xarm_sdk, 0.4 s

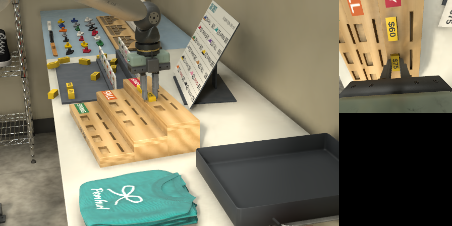R 679 55 99, 1 0 -100, 99 10 1, 19. Base. Camera 394 -1431 612, 21 91 -35, 97 -23 -2
arm.set_servo_cartesian([678.8, 54.6, 99.3, 179.6, -0.1, 95.8])
arm.set_gripper_position(148)
base.move(0.0, 0.0, 0.0)

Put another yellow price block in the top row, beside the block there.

arm.set_servo_cartesian([678.7, 54.8, 98.4, 179.7, -0.1, 95.8])
arm.set_gripper_position(326)
